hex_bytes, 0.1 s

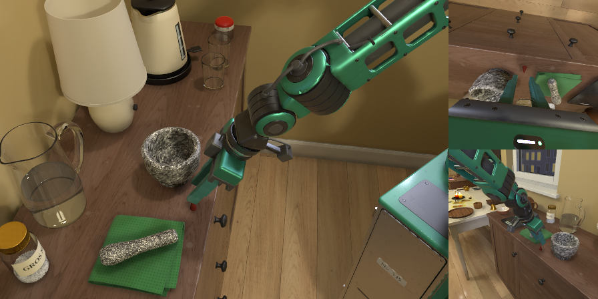R -60 695 541, -49 87 8, -17 0 -99, 32. Camera 762, 0 73 69, 100 0 0

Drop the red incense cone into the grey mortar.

8427FF8827F98027F6C96
